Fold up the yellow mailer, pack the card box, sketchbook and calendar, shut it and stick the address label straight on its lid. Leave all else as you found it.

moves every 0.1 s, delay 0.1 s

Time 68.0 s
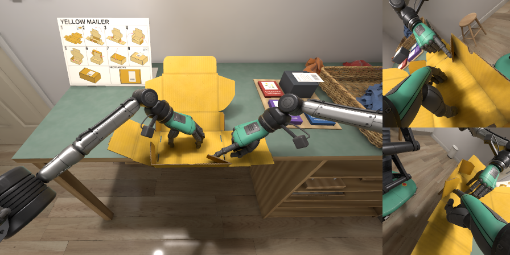C547 R542623331504600500401504490000t530583588i523641600m505540564r490538559l473536555e611545274 L495619341501600501400501499074t515499624i521410625m504411625r488407622l472407608e419580278 E500541

Ri510503495
Ri507506492
Ri500506492
R509497504500502501500i492505495
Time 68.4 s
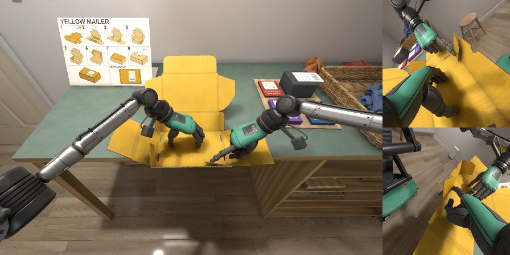C547 R541623330504600500401504488000t530583588i534645594m505540564r490538559l473536555e611545275 L495619341501600501400501499074t515499624i521410625m504411625r488407622l472407608e419580278 E500541

R525490510500505502500i490500501
R536487509500507500500i490497505
R541489501500507497500i495494508
R541494493500508496500i501497504
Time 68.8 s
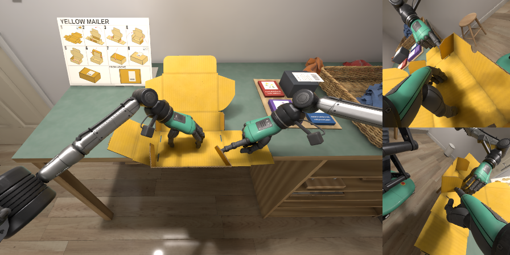C547 R552619333503600501400503496000t530583588i523646594m505540564r490538559l473536555e614544270 L495619341501600501400501499074t515499624i521410625m504411625r488407622l472407608e419580278 E500541

R540499486499510498500i504499501
R538503485500512502500i504501498
R536504488501513506500i502500499
R531505488501514509500
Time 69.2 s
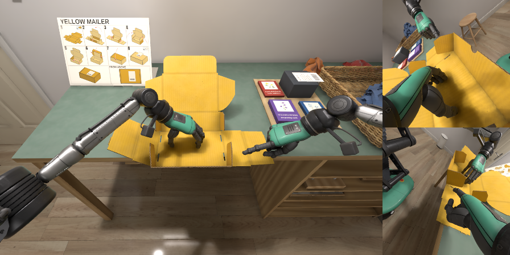C547 R569619327503600501401503512000t530583588i526644596m505540564r490538559l473536555e622542257 L495619341501600501400501499074t515499624i521410625m504411625r488407622l472407608e419580278 E500541

R524507486501514510500
R517511482503513510500
R511514478504513510500
R506515475504512510500
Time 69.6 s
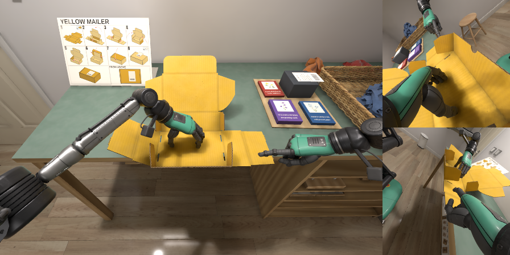C547 R578622320489599505406488531000t530583588i526643597m505540564r490538559l473536555e627540243 L495619341501600501400501499074t515499624i521410625m504411625r488407622l472407608e419580278 E500541

R504516475504512510500
R504514480503511509500
R503509487502507506500
R502505493502504503500
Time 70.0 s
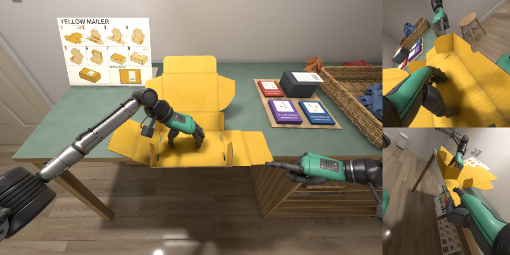C547 R580628310477596513415474546000t530583588i526643597m505540564r490538559l473536555e629537233 L495619341501600501400501499074t515499624i521410625m504411625r488407622l472407608e419580278 E500541

R502504495501503502500
R502504495501503503500e500502493 Le500502498
R502504494501503503500e499504491
R504503495501503502500e500507487 Le498499500
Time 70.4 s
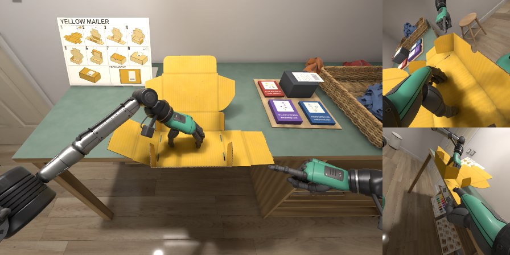C547 R581629307474595517418469549000t530583588i526643597m505540564r490538559l473536555e629536230 L495619341501600501400501499074t515499624i521410625m504411625r488407622l472407608e419580278 E500541

R502505494501503502500e498511485
R498504497501502503500e499512488 Le499502500
R497504498
hold
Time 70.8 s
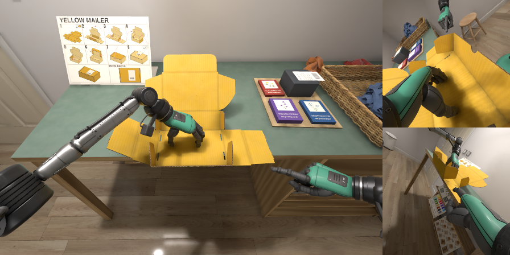C548 R581630305472594519421466551000t530583588i526643597m505540564r490538559l473536555e629539224 L495618341501600501400501499074t514499624i521410625m504411625r488407622l472407608e418579278 E500541

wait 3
R500500501
hold
hold
R501500502500499499500
hold
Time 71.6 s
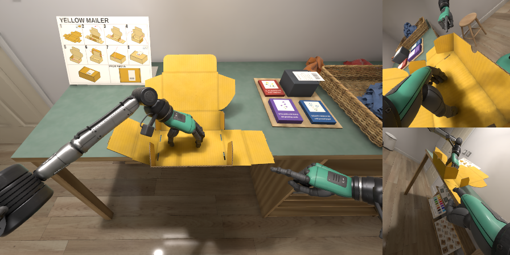C548 R581630304472594519421466551000t530583588i526643597m505540564r490538559l473536555e628540224 L495618341501600501400501499074t515499624i521410625m504411625r488407622l472407608e418578278 E500541

R501499502500498499500
R501499503500498498500e501494505
R501499504500497498500
R500499504500496498500
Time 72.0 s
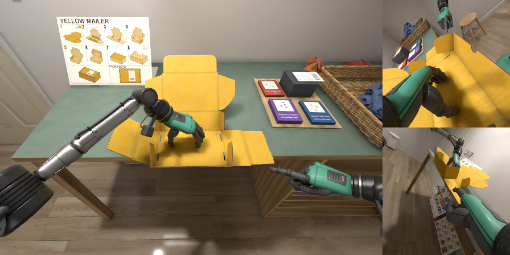C547 R581630306473595518419468549000t530583588i526643597m505540564r490538559l473536555e629540225 L495619341501600501400501499074t515499624i521409625m504411625r488407622l472407608e418579278 E500541

R499500504500496497500
R497500505500496498500
R495500505501495498500e501497512
R493500505501494498500
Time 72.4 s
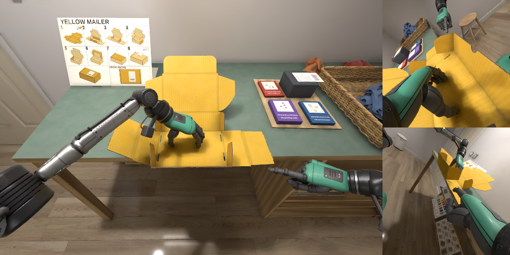C547 R581630307475595517415470543000t530583588i526643597m505540564r490538559l473536555e629539229 L495619341501600501400501499074t515499624i521409625m504411625r488407622l472407608e418579278 E500541

R490500506501494499500
R489501506500494499500
R487501506500494500500e499503512
R484502506501494501500e498504513
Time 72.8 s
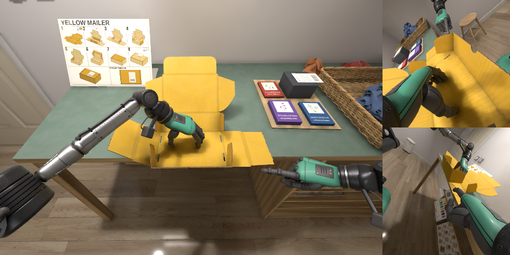C547 R576631309476596516411471535000t530583588i526643597m505540564r490538559l473536555e628538235 L495620341501600501400501499074t515499624i521409625m504411625r488407622l472407608e418579278 E500541

R481502505501494502500e497504514
R480502505501494502500e497505513
R479503504501495503500e496510512
R478503503501495504500e496522502
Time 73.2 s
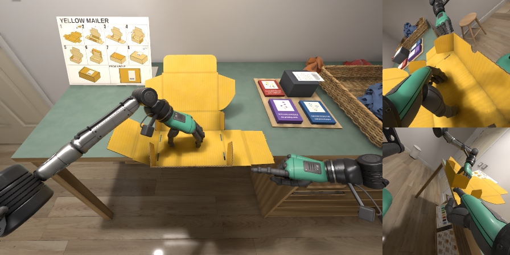C548 R568631311472595515409468526000t530583588i526643597m505540564r490538559l473536555e628539240 L495619341501600501400501499074t515499624i521410625m504411625r488407622l472407608e418578278 E500541

R478503503501496505500e497522498
R477505502501497506500e496525499
R477504502501498507500e496523498
R482503502501500507500e496520497
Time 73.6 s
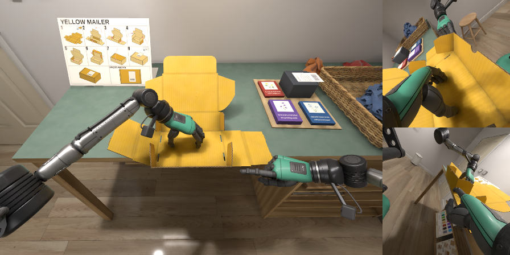C547 R558633311463592514410461521000t530583588i526643597m505540564r490538559l473536555e626548242 L495619341501600501400501499074t515499624i521409625m504411625r488407622l472407608e418579278 E500541

R486503502501501506500e496519494
R489503500501502506500e496519491
R493503500501503506500e496517489
R498504500500504506500e495518486
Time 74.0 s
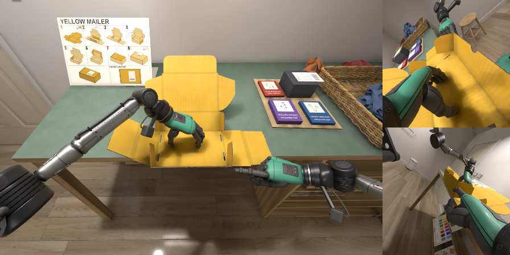C547 R552633311456589516414454522000t530583588i526643597m505540564r490538559l473536555e624556239 L495619341501600501400501499074t515499624i521409625m504411625r488407622l472407608e418579278 E500541

R502505500500505505500e495517484
R507506498500506504500e496514482
R511506497500507503500e496512480
R515506496499507502500e496510479
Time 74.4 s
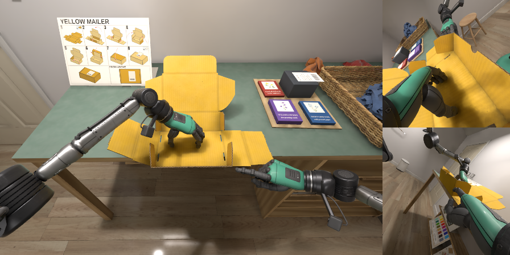C547 R553635310451585520420447529000t530583588i526643597m505540564r490538559l473536555e623563233 L495619341501600501400501499074t515499624i521409625m504411625r488407622l472407608e418579278 E500541

R518507495499508501500e496508478
R521508495499508501500e496506478
R523508494499508500500e496504479
R524507492499508499500e497501479
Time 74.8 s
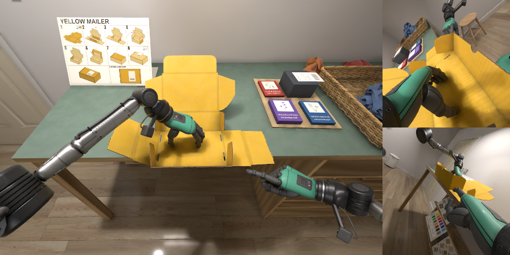C547 R562638308452584525425446538000t530583588i526643597m505540564r490538559l473536555e621566223 L495619341501600501400501499074t515499624i521409625m504411625r488407622l472407608e418579278 E500541

R525507491498507499500e497499480
R525506491498506498500e497499482
R524505491499506498500
R523505490499506498500
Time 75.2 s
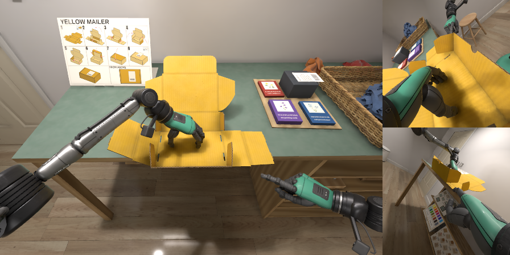C547 R573641304456586528429448547000t530583588i526643597m505540564r490538559l473536555e620566215 L495619341501600501400501499074t515499624i521410625m504411625r488407622l472407608e418579278 E500541

R521504491498505498500
R519503492498504498500
R516503494499504498500
R513503495499503498500
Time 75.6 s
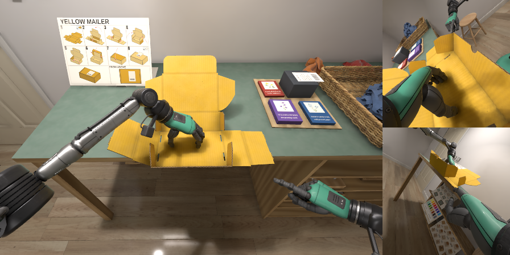C547 R581642300460587529431451553000t530583588i526643597m505540564r490538559l473536555e619564209 L495619341501600501400501499074t515499624i521410625m504411625r488407622l472407608e418579278 E500541

R510502496499502498500
R506501498
hold
hold
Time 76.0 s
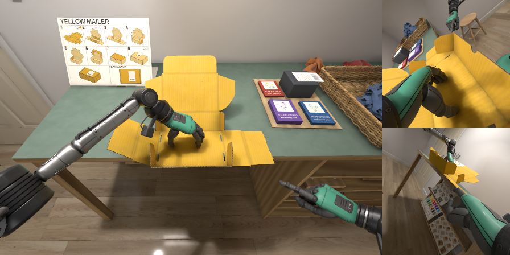C547 R586643298463588530431453555000t530583588i526643597m505540564r490538559l473536555e619563206 L495619341501600501400501499074t515499624i521409625m504411625r488407622l472407608e418579278 E500541

R500500501
hold
R497502502500501500500e497505498
R486508508501504501500e489518496
R476512516501506502500e481530497
R476510525501505502500e483530506
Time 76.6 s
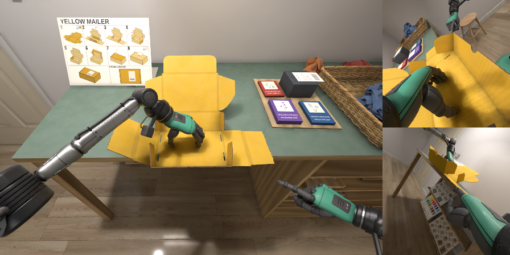C547 R583644299464588531433452557000t530583588i526643597m505540564r490538559l473536555e617566205 L495619341501600501400501499074t515499624i521409625m504411625r488407622l472407608e418579278 E500541

R482507531501503501500
R490503536
R495496536
R499484523
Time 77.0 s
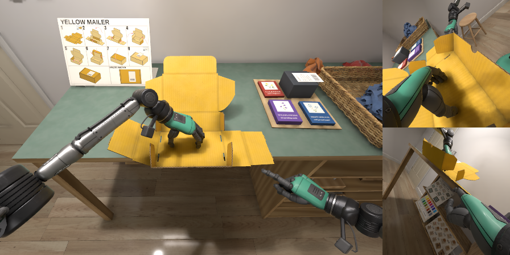C547 R575648312463587534437450559000t530583588i526643597m505540564r490538559l473536555e612577212 L495619341501600501400501499074t515499624i521409625m504411625r488407622l472407608e418579278 E500541

R501473510500498500500e513484506
R501470511500493500500e516482514
R501472519499488499500i500499502
R501475524498485498500i500498504
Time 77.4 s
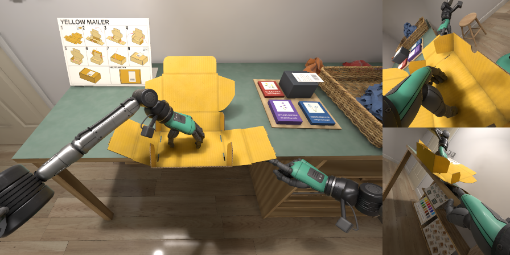C547 R575640318463587533435450558000t530583588i527643597m505540564r490538559l473536555e617573218 L495619341501600501400501499074t515499624i521409625m504411625r488407622l472407608e418579278 E500541

R499475524498485497500i500498503
R495474522498485495500i500501499
R492473519497484494500i501505494
R490473518497485493500i500504495
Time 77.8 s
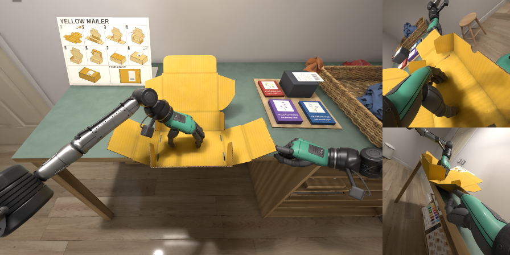C548 R574627328461589521421455541000t530583588i527639602m505540564r490538559l473536555e619569233 L495619341501600501400501499074t515499624i521409625m504411625r488407622l472407608e418579278 E500541

R488473517497485492500i500504495
R485474516497485491500i499504495
R482475515497486491500i499504494
R477477513498488492500i499504494
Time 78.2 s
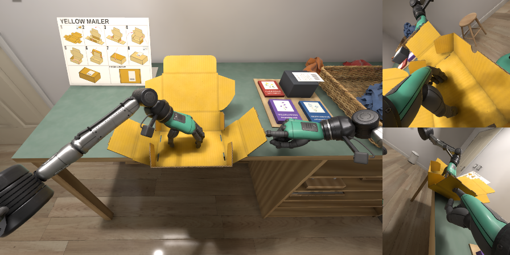C547 R569616335468594509408467523000t530583588i527643598m505540564r490538559l473536555e617568247 L495619341501600501400501499074t515499624i521409625m504411625r488407622l472407608e418579278 E500541

R474479511499489492500i499503495
R472481509499490492500i500502498
R474483508499491493500i500497504
R485490505499495496500i502497505
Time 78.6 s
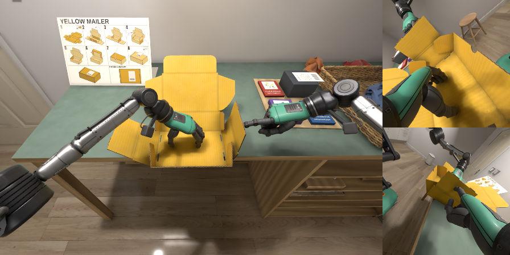C547 R559606339479598502402479507000t530583588i526646593m505540564r490538559l473536555e612567260 L495619341501600501400501499074t515499624i521409625m504411625r488407622l472407608e418579278 E500541

R495497502i503496505
R500501501500500500500i503496505
R500501501i502498503
Ri500500501
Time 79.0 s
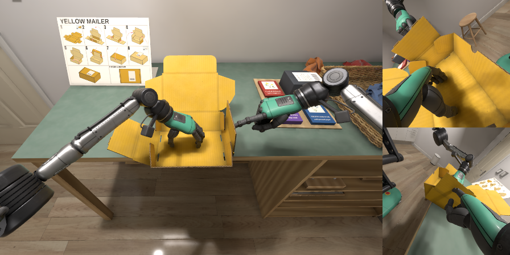C547 R555604340483599500401483502000t530583588i528641599m505540564r490538559l473536555e610567264 L495619341501600501400501499074t515499624i521409625m504411625r488407622l472407608e418579278 E500541

R511506498500503502500i498503496
R529513494500509505500i496504495
R542517492500511505500i495504495e519493469
R545517491501510504500i495504495
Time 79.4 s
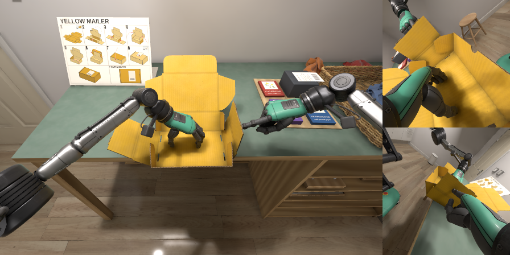C548 R560606339480598501402479508000t530583588i527641600m505540564r490538559l473536555e613567259 L495619341501600501400501499074t515499624i521409625m504411625r488407622l472407608e419579278 E500541

R545513492500509501500i498504495
R545509493499508499500i502504495
R540496495499506495500i504503495
R531481497498504491500i504502498
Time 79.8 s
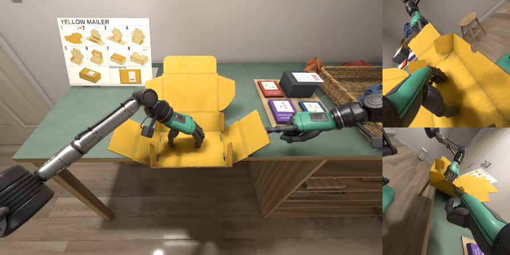C547 R580612335477597505405477522000t530583588i523645596m505540564r490538559l473536555e619563249 L495619341501600501400501499074t515499624i521409625m504411625r488407622l472407608e418579278 E500541

R516467498496502487500
R498458499496501486500
R484460500496504488500i500499501
R475467501496509490500i500498502
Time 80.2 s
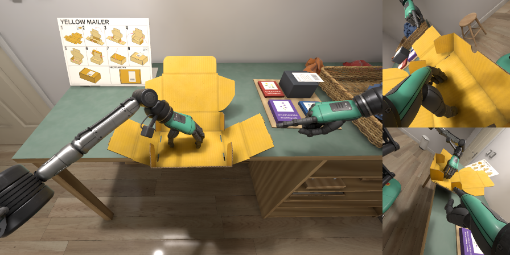C547 R588599333494600502404494526000t530583588i527646594m505540564r490538559l473536555e623554247 L495619341501600501400501499074t515499624i521409625m504411625r488407622l472407608e418579278 E500541

R471478502496513493500i500498503
R471489502498516496500
R471496502499517499500
R471498502499518499500i500500499
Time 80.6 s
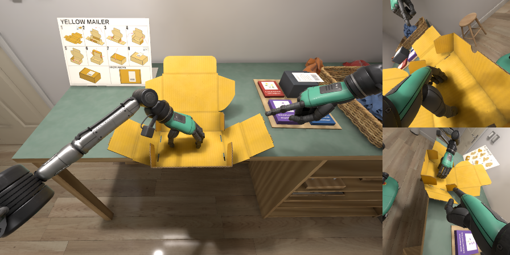C547 R577589334505600497410506543000t530583588i527644596m505540564r490538559l473536555e623552249 L495619341501600501400501499074t515499624i521409625m504411625r488407622l472407608e418579278 E500541

R470497503499518499500i500502498
R470497503499518499500i500502497
R478498502499514500500i500503496
Ri500499500e500498502
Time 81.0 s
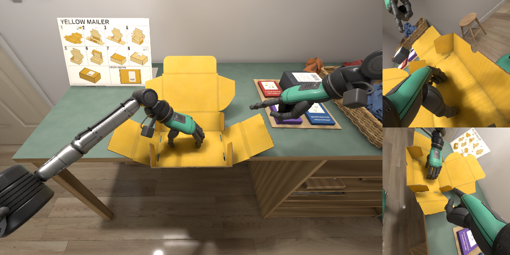C547 R565587334507600494425509566000t530583588i527645596m505540564r490538559l473536555e622554252 L495619341501600501400501499074t515499624i521409625m504411625r488407622l472407608e418579278 E500541

R498501501500501500500i500498502
hold
Rt500500499
Rt500498504i500499501m500500501
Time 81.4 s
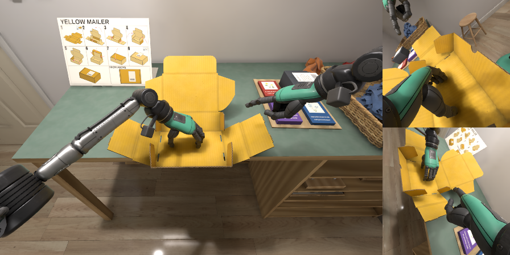C547 R562587334506600494429509570000t530583588i527644596m505540564r490538559l473536555e622553253 L495619341501600501400501499074t515499624i521409625m504411625r488407622l472407608e418579278 E500541

Rt500479524i498496504m500502516r500499507l500499501
Rt495435540i496491508m499523543r499508534l501499520
Rt488399523i495490508m499565548r498545555l501524547
Rt490406498i496490506m499584527r498587539l498570541
Rt490440483m499568502r499583512l495586510
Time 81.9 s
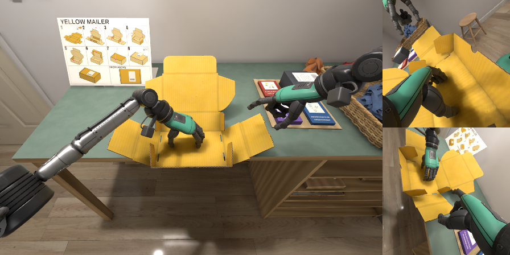C547 R562587334506600494429509569057t526527627i523635604m505561607r489545594l475535577e622553253 L495619341501600501400501499074t515499624i521409625m504411625r488407622l472407608e418579278 E500541

Rt496472484r500547493
Rm500511495r500515493l498525484
Rr500507495l499508493
Rt500499498r500506496l499504496
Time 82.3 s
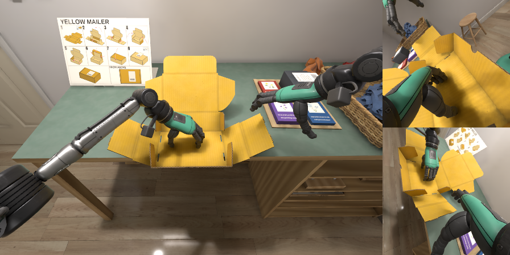C547 R562587334506600494429509569096t517465608i521629607m504629609r488625608l470620589e622553253 L495619341501600501400501499074t515499624i521409625m504411625r488407622l472407608e418579278 E500541

Rl499503496
R499501501500501501500t496500499
R492503500500506506500t498500499
R485505498501511511500
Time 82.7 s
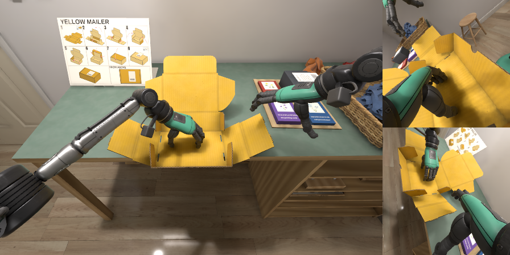C547 R562587334506600494429508570096t517464607i521629607m504630608r488631604l470624585e622553252 L495619341501600501400501499074t515499624i521409625m504411625r488407622l472407608e418579278 E500541

R482506497502513513500
R481506498502513513500
R481506498501513513500
R481507498501513513500
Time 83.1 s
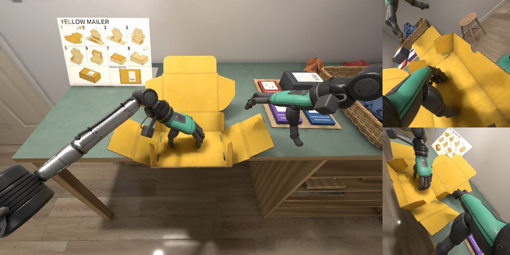C547 R555589333490599497440497580096t515464606i521629607m504630608r488631604l470623586e624552247 L495619341501600501400501499074t515499624i521409625m504411625r488407622l472407608e418579278 E500541

R481507497502513513500
R481507497502513513500
R481507497502513513500
R481507497501513513500
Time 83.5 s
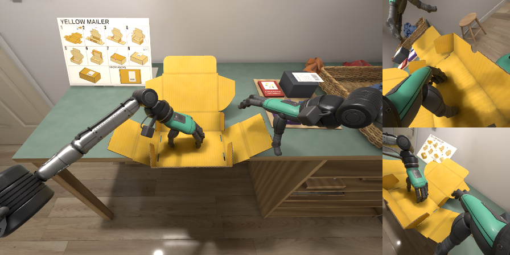C547 R545592331469595504462483591096t515464606i521629607m504630608r488631604l470623586e625552243 L495619341501600501400501499074t515499624i521409625m504411625r488407622l472407608e418579278 E500541

R481507497501513513500
R481507497502513513500
R481507497502513513500
R481507497502513513500
